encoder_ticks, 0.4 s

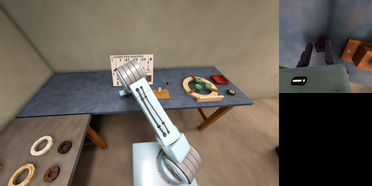R joints -38 48 -19 102 59 16 122, 607 252 855, 38 17 -91, 39 -92 0, 36. Torso joints 521. Camera 19 179 1507, 67 -5 -74, -7 -100 0
1613,2594,1828,3209,2715,2231,3434,36,521

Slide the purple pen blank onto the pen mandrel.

1613,2595,1828,3209,2716,2231,3434,0,521
